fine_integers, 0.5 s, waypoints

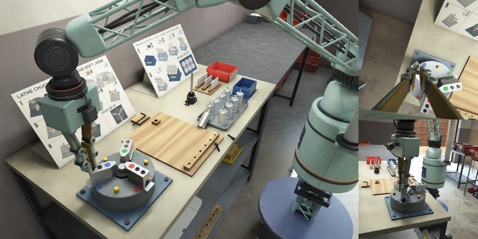R 615 834 155, 0 0 -100, 21 -98 0, 10. Base. Camera 94 1133 701, 45 -67 -58, -83 -56 1
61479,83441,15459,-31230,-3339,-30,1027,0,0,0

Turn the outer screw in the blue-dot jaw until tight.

61480,83437,15458,-31236,-3290,-14,2528,3,-8,-2
